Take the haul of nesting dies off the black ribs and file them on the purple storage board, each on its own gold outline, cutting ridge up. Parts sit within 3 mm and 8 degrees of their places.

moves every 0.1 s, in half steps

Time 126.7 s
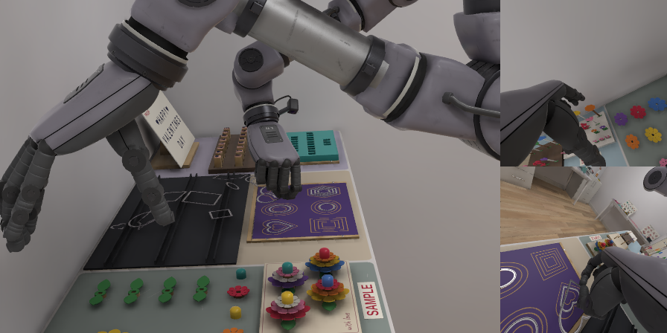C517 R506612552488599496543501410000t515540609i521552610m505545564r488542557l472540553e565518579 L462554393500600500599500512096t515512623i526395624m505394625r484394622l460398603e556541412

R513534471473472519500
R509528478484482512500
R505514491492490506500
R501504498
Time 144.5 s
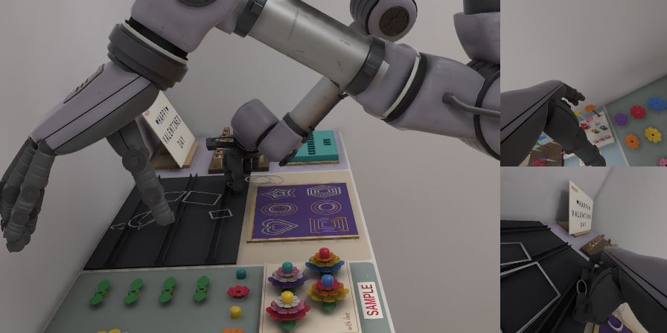C517 R483624612488598517485481597013t516526609i522564609m505544571r489540563l473537556e554532563 L462554393500600500599500512096t515512623i526395624m505394625r484394622l460398603e556541412

Rm500500497l500500498
R500498500m500500497r500500497l500501498
R500490500
R501478498498500499500i499495499m500500497r500501498l500501498
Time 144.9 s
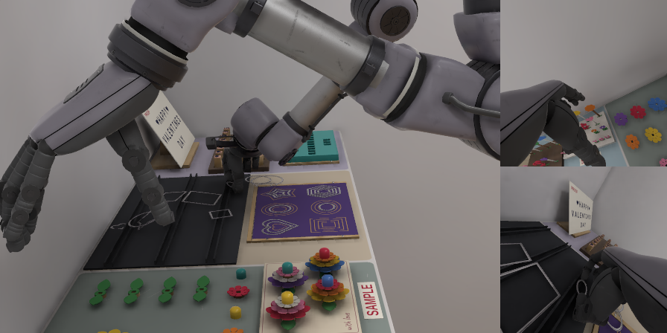C517 R483624612488598517485481597013t516526609i522564609m505544567r489540560l473538554e555531563 L462554393500600500599500512096t515512623i526395624m505394625r484394622l460398603e556541412

R508464488496502499500
R519454472495502496500
R538458443490502493500t500505498m500501499r500501499l500501499
R554470418486502490500
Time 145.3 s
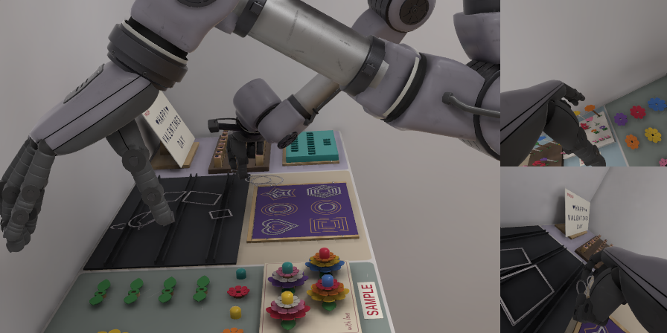C517 R487614605491599512485486598013t515526609i522564610m505544565r488542558l473539552e565527565 L462554393500600500599500512096t515512623i526395624m505394625r484394622l460398603e556541412

R563492402485504489500
R565512399484504491500
R556528413488502492500
R546536432492502493500
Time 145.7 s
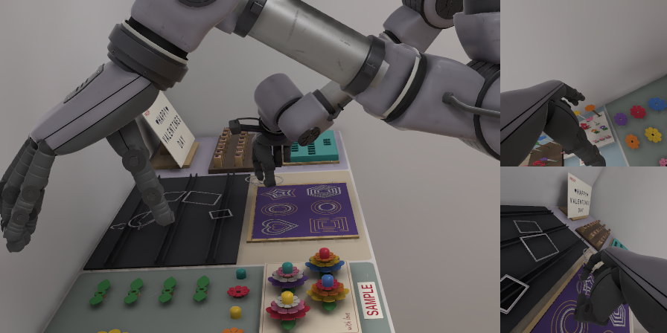C517 R500615586498600503487497599013t515526608i522564610m505545564r488542557l472540552e576527553 L462554393500600500599500512096t515512623i526395624m505394625r484394622l460398603e556541412

R531532453
R516524474
R507514490498500499500
R501504496
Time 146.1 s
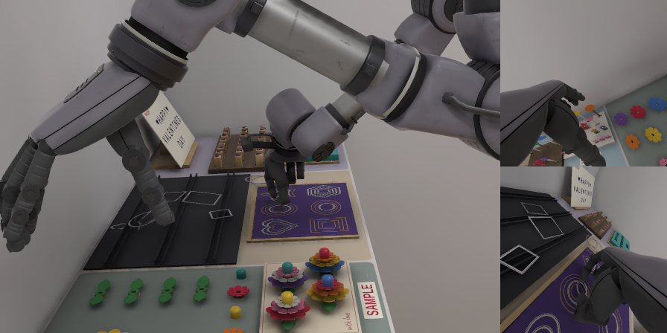C517 R506621577500600500488500599013t515526608i522564610m505545564r488542557l472540552e577528546 L462554393500600500599500512096t515512623i526395624m505394625r484394622l460398603e556541412

hold
R500500500
hold
R500500500502500494500
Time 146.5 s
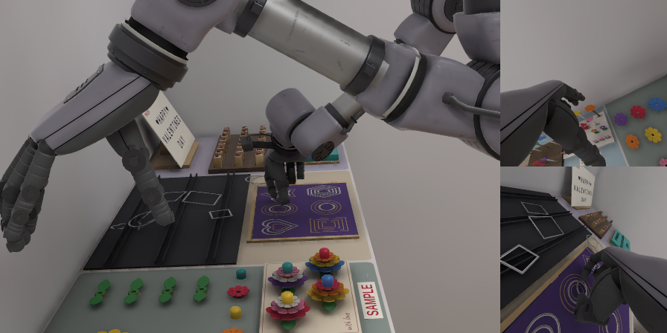C517 R506621577501600500488500599013t515526608i522564610m505545564r488542557l472540552e577528546 L462554393500600500599500512096t515512623i526395624m505394625r484394622l460398603e556541412

R500502500505500489500
R496502499506502487500
R496502499507502485500
R498502499507500485500
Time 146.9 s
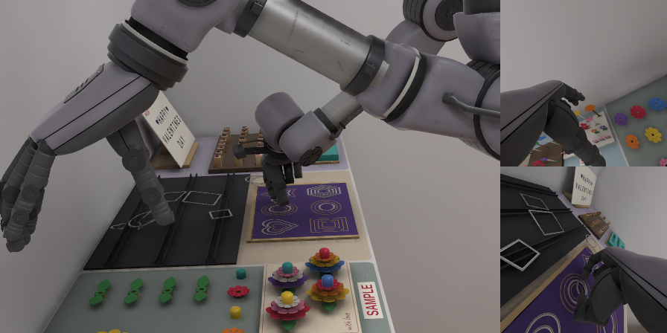C517 R506621577511599505488497599013t515526608i522564610m505545564r488542557l472540552e573531544 L462554393500600500599500512096t515512623i526395624m505394625r484394622l460398603e556541412

R498502499507500485500
R500500500507502485500
R499500498506502487500
R499502498506500487500
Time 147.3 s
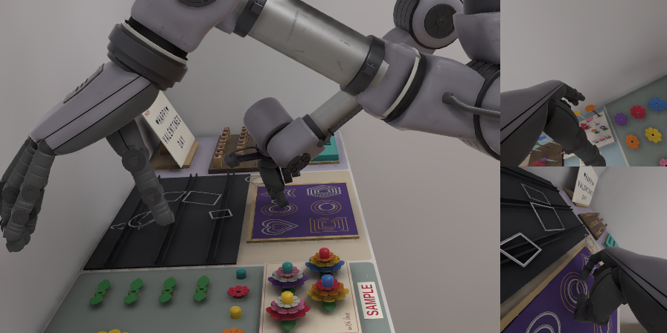C517 R506622577521597509489493599013t515526608i522564610m505545564r488542557l472540552e569533542 L462554393500600500599500512096t515512623i526395624m505394625r484394622l460398603e556541412

R498504499505500489500
R498506499505500491500t502504499i500495497
R498508499503502490500
R500508500
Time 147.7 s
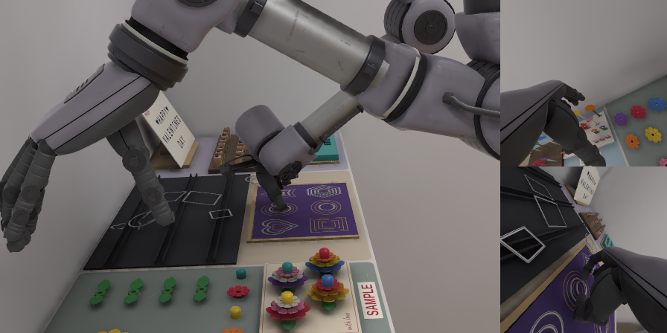C517 R506623577528595512489491599014t515525609i522564610m505545564r488542557l472540552e565535540 L462554393500600500599500512096t515512623i526395624m505394625r484394622l460398603e556541412

R500508500501500498500t501504499i500497499
R502506501t500501500i500499500
Rt499500500i500501500
Rt500499500
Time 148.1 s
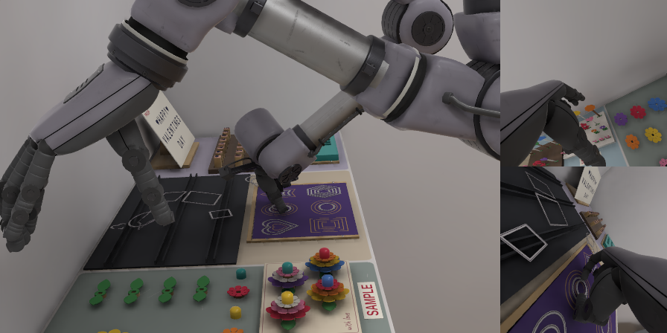C517 R506624577529595512489491599014t515525609i522564610m505545564r488542557l472540552e564536540 L462554393500600500599500512096t515512623i526395624m505394625r484394622l460398603e556541412

R500500500t500498500i500502500
Rt500497500i500505500m500499504r500499503l500499503
Rt500499500m500500506r500499505l500499505
Rm500500506r500498506l500498505
